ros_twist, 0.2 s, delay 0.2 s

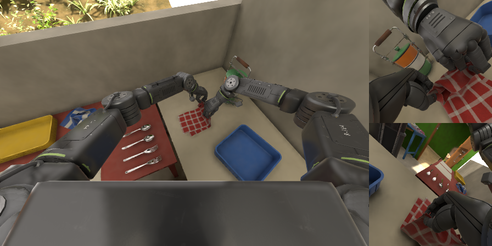R 492 -136 908, -1 1 -100, -38 93 1, 2, tips 14 34 103, 19 49 104, 5 48 105, -8 36 47, -18 35 43. L 590 -95 910, 0 0 -100, -39 92 0, 0, tips 13 -35 102, 20 -48 104, 5 -47 104, -8 -36 47, -18 -35 43. Base. Head 0 60. Camera 122 -1 1472, 50 0 -87, 0 -100 0

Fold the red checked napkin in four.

right_twist: {linear: {x: -0.029, y: 0.064, z: -0.031}, angular: {x: 0.00, y: 0.00, z: 0.00}}
right_gripper: {position: 0.000}
right_thumb: {thumb_x: 0.000, thumb_y: 0.000, thumb_z: 0.000}
right_index: {index_x: 0.000, index_y: 0.000, index_z: 0.000}
right_middle: {middle_x: 0.000, middle_y: 0.000, middle_z: 0.000}
right_ring: {ring_x: 0.000, ring_y: 0.000, ring_z: 0.000}
right_little: {little_x: 0.000, little_y: 0.000, little_z: 0.000}
left_twist: {linear: {x: -0.028, y: 0.061, z: -0.031}, angular: {x: 0.00, y: -0.01, z: 0.05}}
left_gripper: {position: 0.000}
left_thumb: {thumb_x: 0.000, thumb_y: 0.000, thumb_z: 0.000}
left_index: {index_x: 0.000, index_y: 0.000, index_z: 0.000}
left_middle: {middle_x: 0.000, middle_y: 0.000, middle_z: 0.000}
left_ring: {ring_x: 0.000, ring_y: 0.000, ring_z: 0.000}
left_little: {little_x: 0.000, little_y: 0.000, little_z: 0.000}
cmd_vel: {linear: {x: 0.000, y: 0.000}, angular: {z: 0.00}}
head: {pan: 0.00, tilt: 0.00}
